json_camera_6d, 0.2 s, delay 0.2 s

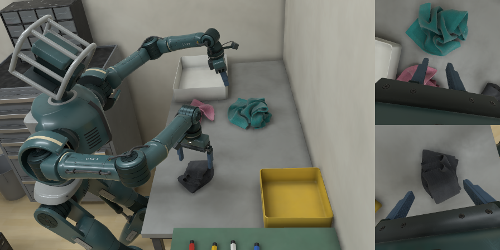R 30 133 1322, 11 81 58, -88 -19 43, 110. L 167 -194 1553, 36 76 55, 0 59 -81, 40. Base. Camera 1769, -12 -80 -58
{"right": {"position": [0.030, 0.133, 1.322], "rotation": [-0.462, 0.559, -0.689, -0.880, -0.193, 0.434], "gripper": 0.110}, "left": {"position": [0.167, -0.194, 1.553], "rotation": [0.934, -0.289, -0.209, 0.001, 0.588, -0.809], "gripper": 0.040}, "base": [0.000, 0.000, 0.000]}

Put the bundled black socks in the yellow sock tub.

{"right": {"position": [0.031, 0.166, 1.347], "rotation": [-0.464, 0.550, -0.695, -0.879, -0.188, 0.438], "gripper": 0.110}, "left": {"position": [0.167, -0.194, 1.553], "rotation": [0.934, -0.289, -0.209, 0.001, 0.589, -0.808], "gripper": 0.040}, "base": [0.000, 0.000, 0.000]}
